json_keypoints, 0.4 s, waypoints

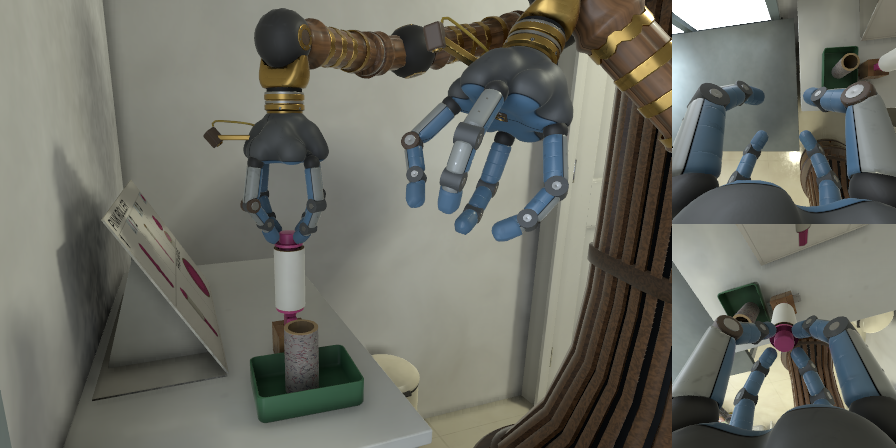R 745 258 224, 0 -1 -100, -72 -70 0, 38, tips 0 -29 179, 29 0 178, 0 29 179, -28 0 178. L 544 481 301, 43 22 -88, 78 -57 24, 78, tips 0 49 179, 48 0 179, 0 -49 178, -49 0 179. Camera 698 944 394, -4 -97 -23, -100 4 0
{"right": {"points": [744.7, 258.4, 344.3, 765.7, 278.0, 224.2, 724.3, 237.5, 224.3], "thumb": [0.0, -28.8, 178.5], "index": [28.7, 0.1, 178.3], "middle": [0.2, 28.7, 178.8], "ring": [-28.3, 0.0, 178.4]}, "left": {"points": [492.4, 455.0, 405.9, 582.4, 453.4, 312.7, 505.5, 509.4, 289.0], "thumb": [0.0, 48.8, 178.9], "index": [48.4, -0.5, 178.6], "middle": [0.3, -48.9, 178.5], "ring": [-48.6, -0.1, 179.0]}}

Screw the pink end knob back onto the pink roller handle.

{"right": {"points": [744.3, 257.2, 343.5, 763.2, 280.1, 223.5, 725.2, 234.0, 223.6], "thumb": [0.0, -29.0, 178.6], "index": [28.7, 0.1, 178.0], "middle": [0.3, 29.0, 178.9], "ring": [-29.8, 0.3, 178.9]}, "left": {"points": [492.2, 455.0, 406.0, 582.4, 453.3, 312.8, 505.4, 509.5, 289.1], "thumb": [0.0, 48.9, 178.9], "index": [49.1, -0.5, 178.6], "middle": [0.3, -49.1, 178.4], "ring": [-48.7, -0.2, 179.0]}}
